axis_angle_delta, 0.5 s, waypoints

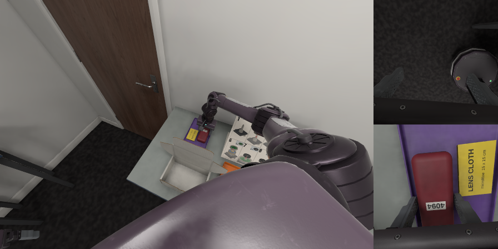R 490 -390 880, 0 0 -100, 80 59 0, 63. L 353 478 1046, 0 0 -100, 0 -100 0, 110. Base. Head -30 54. Camera 119 -36 1646, 51 -30 -81, -50 -87 0

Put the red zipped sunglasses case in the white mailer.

right position: 0.0 0.1 2.2; gripper: 4.5
left position: 0.0 0.0 0.0
base: 0.0 0.0 0.0
